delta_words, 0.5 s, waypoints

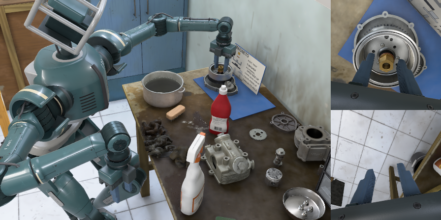R -119 823 686, 1 100 -1, 61 0 80, 40. L 260 907 1499, 0 100 -1, 79 0 -62, 40. Base. Camera 1001, 0 61 79, 100 0 0

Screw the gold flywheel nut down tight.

L left 7 up 32 near 4 tipaway 0 open 30 B500500500
